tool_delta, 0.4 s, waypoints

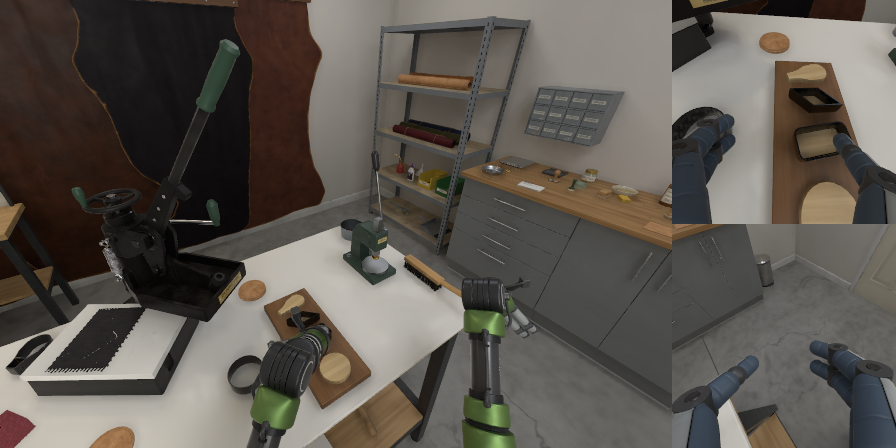R 477 592 506, 74 67 -1, -1 0 -100, 55, tips 0 -36 145, 12 36 147, -12 36 146. L -100 627 470, -35 69 64, 88 0 48, 108, tips 0 63 146, 12 -61 147, -12 -61 147. Base. Camera 1626, 0 52 85, 100 0 0

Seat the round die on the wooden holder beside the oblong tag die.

R500500500t500500500i500500500m500500500 L495382514462496537501t500500500i500500500m500500500 B500500500
